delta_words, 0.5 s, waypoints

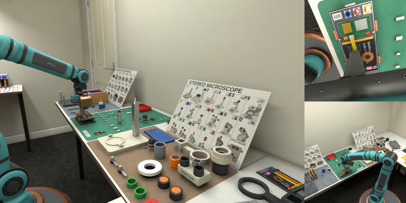R -417 353 1105, -1 100 0, 83 1 55, 0. Base. Camera 1182, 0 24 97, 100 0 0

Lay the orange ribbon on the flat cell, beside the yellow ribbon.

R right 102 up 16 away 29 cw 9 open 15 B500500500
